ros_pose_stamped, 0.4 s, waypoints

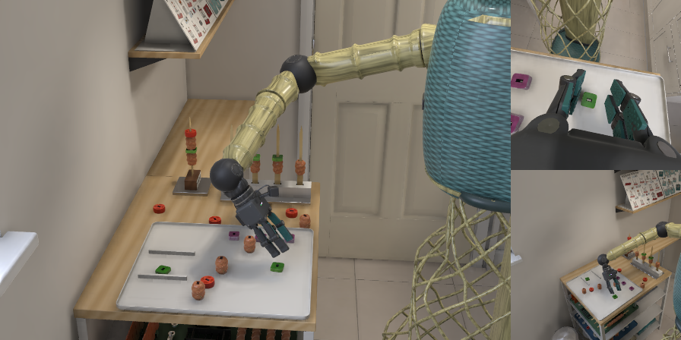R 530 213 87, -62 0 -79, -1 100 1, 46. Base. Camera 213 1756 1049, 22 -88 -43, -97 -24 0
pose: {position: {x: 0.5304, y: 0.2131, z: 0.0870}, orientation: {x: 0.004, y: -0.946, z: -0.002, w: 0.325}}
gripper: {position: 0.0459}
base: {forward: 0.0000, left: 0.0000, turn_left: 0.000}

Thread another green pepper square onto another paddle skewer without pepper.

pose: {position: {x: 0.5309, y: 0.2128, z: 0.0374}, orientation: {x: 0.000, y: -0.946, z: -0.004, w: 0.325}}
